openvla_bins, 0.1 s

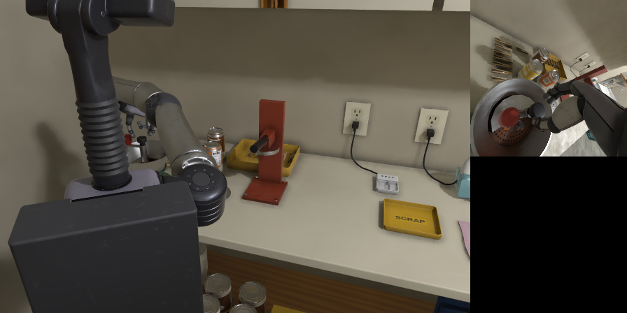R -304 -75 1235, 2 90 44, 92 -19 35, 39, tips 13 14 104, 20 65 105, 5 65 105, -8 34 55. Base. Camera 671, -2 -90 -44

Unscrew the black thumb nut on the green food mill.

128 130 129 128 128 128 123 128 128 128 128 128 128 128 128 128 128 128 128 128 128 128
